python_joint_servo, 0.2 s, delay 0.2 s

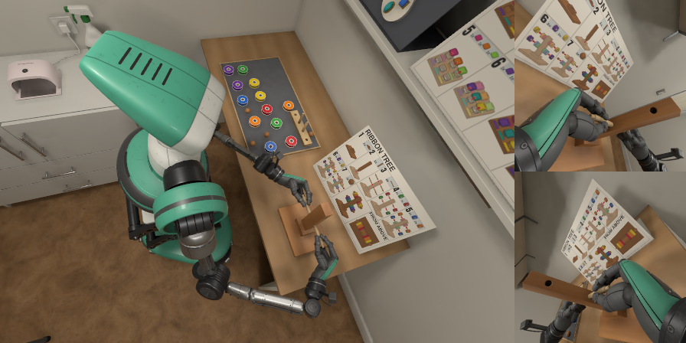R joints 7 31 36 93 110 -83 28, 455 -368 936, 4 100 2, 98 -4 -21, 2, tips 15 38 124, 23 52 125, 6 58 125, -10 43 56, -22 42 51. L joints 33 7 -56 106 5 -30 117, 458 -232 934, 2 -100 -1, -98 -2 20, 2, tips 15 -37 124, 24 -51 125, 6 -57 125, -10 -43 56, -22 -42 51. Torso joints 199. Base. Camera 92 -413 1783, 24 37 -90, 94 -30 13
right.servo_j([0.115, 0.536, 0.625, 1.620, 1.916, -1.454, 0.488])
right.gripper.move(0.002)
right.move_thumb(0.015, 0.038, 0.124)
right.move_index(0.023, 0.052, 0.125)
right.move_middle(0.006, 0.058, 0.125)
right.move_ring(-0.010, 0.043, 0.056)
right.move_little(-0.022, 0.042, 0.051)
left.servo_j([0.580, 0.128, -0.973, 1.843, 0.095, -0.529, 2.040])
left.gripper.move(0.002)
left.move_thumb(0.015, -0.037, 0.124)
left.move_index(0.024, -0.051, 0.125)
left.move_middle(0.006, -0.057, 0.125)
left.move_ring(-0.010, -0.043, 0.056)
left.move_little(-0.022, -0.042, 0.051)
torso.move(0.199)
base.move(0.000, 0.000, 0.000)

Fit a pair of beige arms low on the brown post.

right.servo_j([0.105, 0.520, 0.617, 1.654, 1.906, -1.436, 0.500])
right.gripper.move(0.000)
right.move_thumb(0.013, 0.048, 0.121)
right.move_index(0.023, 0.052, 0.124)
right.move_middle(0.006, 0.049, 0.121)
right.move_ring(-0.011, 0.043, 0.056)
right.move_little(-0.021, 0.041, 0.051)
left.servo_j([0.581, 0.094, -0.975, 1.816, 0.081, -0.531, 2.037])
left.gripper.move(0.000)
left.move_thumb(0.013, -0.043, 0.122)
left.move_index(0.023, -0.050, 0.125)
left.move_middle(0.006, -0.051, 0.122)
left.move_ring(-0.011, -0.042, 0.056)
left.move_little(-0.021, -0.041, 0.051)
